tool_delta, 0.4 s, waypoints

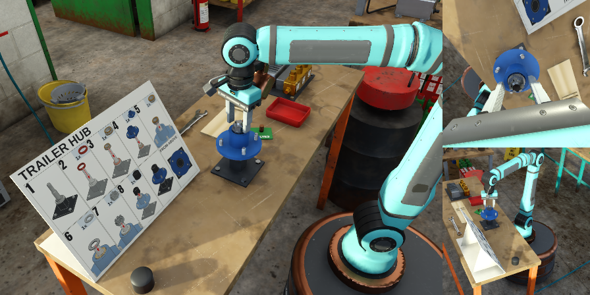R 42 613 811, 1 100 0, -68 0 74, 50. Base. Camera 1644, 0 65 76, 100 1 0

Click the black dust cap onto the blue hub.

R570476497494484433510
